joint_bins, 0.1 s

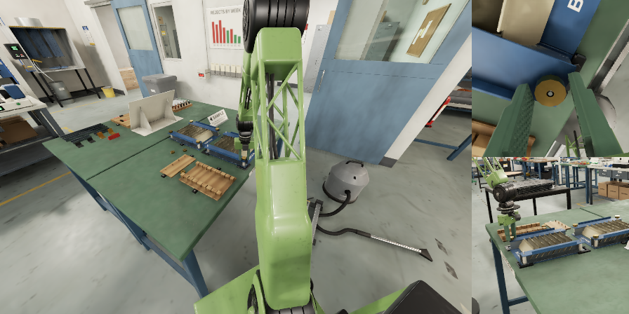R joints 20 28 121 0 31 1, 666 -216 51, 0 0 -100, -36 -93 0, 36. Torso joints 542. Base. Camera 18 156 628, 72 -35 -60, -44 -90 0

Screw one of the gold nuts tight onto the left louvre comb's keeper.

128 128 128 128 128 97 88 128 128 128 128
